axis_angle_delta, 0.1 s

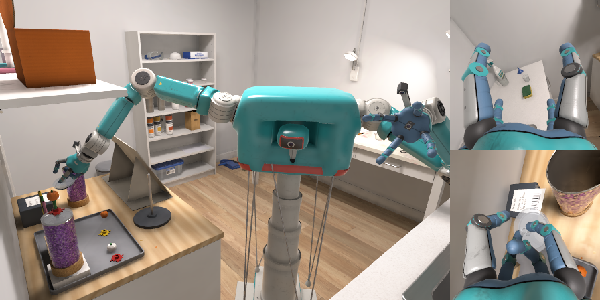R 210 -869 175, 6 -72 -70, -6 69 -72, 9, tips 0 -39 123, 12 0 124, 0 -17 79, -14 0 129. L 492 177 489, 79 -61 -7, -55 -76 34, 126, tips 0 73 123, 73 0 123, 0 -73 123, -73 0 123. Base. Camera 1153 -107 674, -93 -13 -34, -14 99 1

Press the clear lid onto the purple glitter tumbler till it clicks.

right position: -3.6 -1.7 3.2; rotation: 0.00 0.01 -1.00 6.9; thumb: 0.0 0.0 0.0; index: -1.0 0.0 -0.5; middle: 0.0 0.0 0.0; ring: 1.2 0.0 -0.5
left position: 0.0 0.0 0.0; rotation: 0.15 0.99 0.00 0.1
base: 0.0 0.0 0.0
